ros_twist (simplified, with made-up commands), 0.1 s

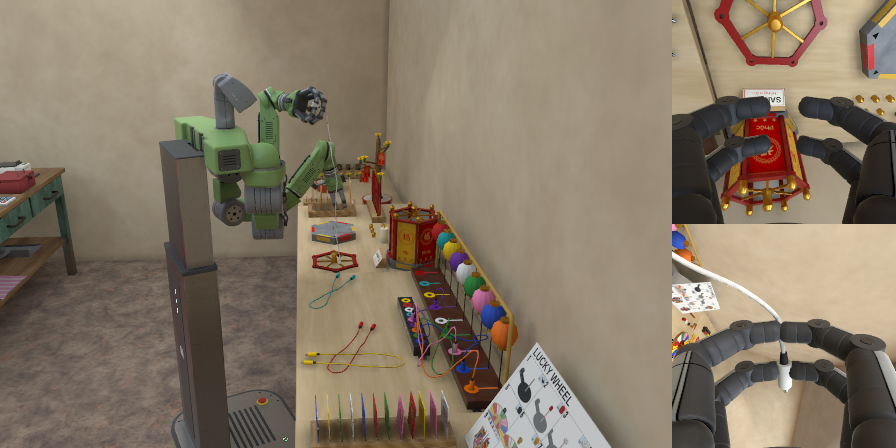R 344 -55 698, 38 -93 0, 35 15 92, 0, tips 19 -7 130, 18 3 129, -18 11 128, -18 -11 129. L 562 246 233, 29 4 -96, 33 94 14, 21, tips 19 18 131, 18 -18 131, -18 -19 131, -18 19 131. Base. Camera -488 -1856 1019, 41 84 -34, 90 -44 0

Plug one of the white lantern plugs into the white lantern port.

right_twist: {linear: {x: -0.001, y: 0.009, z: 0.001}, angular: {x: 0.00, y: 0.00, z: 0.00}}
right_gripper: {position: 0.000}
right_thumb: {thumb_x: 0.000, thumb_y: 0.000, thumb_z: 0.000}
right_index: {index_x: 0.000, index_y: 0.000, index_z: 0.000}
right_middle: {middle_x: 0.000, middle_y: 0.000, middle_z: 0.000}
right_ring: {ring_x: 0.000, ring_y: 0.000, ring_z: 0.000}
left_twist: {linear: {x: 0.000, y: 0.009, z: -0.002}, angular: {x: 0.00, y: 0.00, z: 0.00}}
left_gripper: {position: 0.021}
left_thumb: {thumb_x: 0.000, thumb_y: 0.000, thumb_z: 0.000}
left_index: {index_x: 0.000, index_y: 0.000, index_z: 0.000}
left_middle: {middle_x: 0.000, middle_y: 0.000, middle_z: 0.000}
left_ring: {ring_x: 0.000, ring_y: 0.000, ring_z: 0.000}
cmd_vel: {linear: {x: 0.000, y: 0.000}, angular: {z: 0.00}}
